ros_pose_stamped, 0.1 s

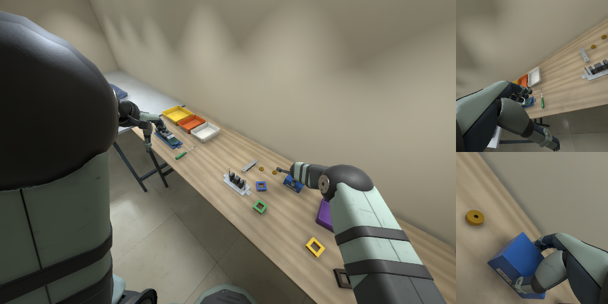R 663 -223 37, 2 -2 -100, 86 -51 2, 53, tips 12 5 104, 20 71 105, 5 71 105, -9 36 47. L 458 323 379, 0 0 -100, -100 0 0, 81, tips 13 10 103, 18 -89 104, 3 -89 105, -11 -90 102. Base. Camera 130 20 685, 71 15 -69, 21 -98 0
right_pose: {position: {x: 0.6633, y: -0.2227, z: 0.0369}, orientation: {x: 0.868, y: 0.496, z: 0.003, w: 0.013}}
right_gripper: {position: 0.0531}
right_thumb: {thumb_x: 0.0118, thumb_y: 0.0055, thumb_z: 0.1042}
right_index: {index_x: 0.0198, index_y: 0.0711, index_z: 0.1051}
right_middle: {middle_x: 0.0049, middle_y: 0.0711, middle_z: 0.1049}
right_ring: {ring_x: -0.0088, ring_y: 0.0357, ring_z: 0.0474}
left_pose: {position: {x: 0.4581, y: 0.3227, z: 0.3794}, orientation: {x: 0.707, y: -0.707, z: 0.001, w: 0.000}}
left_gripper: {position: 0.0806}
left_thumb: {thumb_x: 0.0126, thumb_y: 0.0103, thumb_z: 0.1033}
left_index: {index_x: 0.0177, index_y: -0.0890, index_z: 0.1043}
left_middle: {middle_x: 0.0034, middle_y: -0.0895, middle_z: 0.1053}
left_ring: {ring_x: -0.0105, ring_y: -0.0901, ring_z: 0.1021}
base: {forward: 0.0000, left: 0.0000, turn_left: 0.000}

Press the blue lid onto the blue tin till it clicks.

right_pose: {position: {x: 0.6589, y: -0.2224, z: 0.0168}, orientation: {x: 0.868, y: 0.497, z: -0.004, w: 0.007}}
right_gripper: {position: 0.0382}
right_thumb: {thumb_x: 0.0144, thumb_y: 0.0401, thumb_z: 0.0968}
right_index: {index_x: 0.0189, index_y: 0.0560, index_z: 0.1036}
right_middle: {middle_x: 0.0045, middle_y: 0.0537, middle_z: 0.1014}
right_ring: {ring_x: -0.0088, ring_y: 0.0354, ring_z: 0.0481}
left_pose: {position: {x: 0.4611, y: 0.3221, z: 0.3785}, orientation: {x: 0.707, y: -0.707, z: 0.000, w: 0.001}}
